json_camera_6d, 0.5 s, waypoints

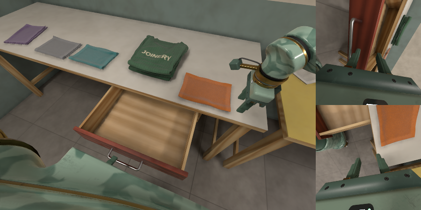R 290 -7 460, 3 51 86, 37 -81 46, 46. L -173 231 518, 33 -36 87, 20 -88 -44, 47. Base. Head 22 55. Camera 1353, 0 -57 -82
{"right": {"position": [0.290, -0.007, 0.460], "rotation": [-0.929, -0.304, 0.210, 0.368, -0.807, 0.462], "gripper": 0.046}, "left": {"position": [-0.173, 0.231, 0.518], "rotation": [-0.924, -0.316, 0.217, 0.198, -0.877, -0.438], "gripper": 0.047}, "base": [0.000, 0.000, 0.000], "head": [0.383, 0.961]}

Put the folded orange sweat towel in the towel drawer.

{"right": {"position": [0.297, -0.010, 0.479], "rotation": [-0.926, -0.310, 0.215, 0.376, -0.804, 0.460], "gripper": 0.046}, "left": {"position": [-0.150, 0.165, 0.521], "rotation": [-0.927, -0.312, 0.209, 0.217, -0.900, -0.378], "gripper": 0.047}, "base": [0.000, 0.000, 0.000], "head": [0.381, 0.961]}
